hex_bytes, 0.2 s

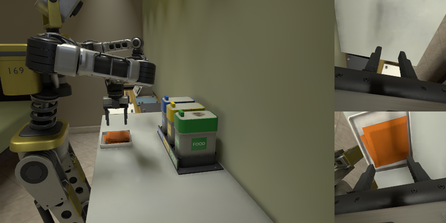R -236 354 1062, 0 100 -1, 98 0 21, 70. L -164 205 1378, 0 100 1, -98 0 -21, 38. Base. Camera 457, 0 27 96, 100 0 0

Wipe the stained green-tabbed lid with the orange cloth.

8C77C88488008008005D5800800800800800800A7C800800800
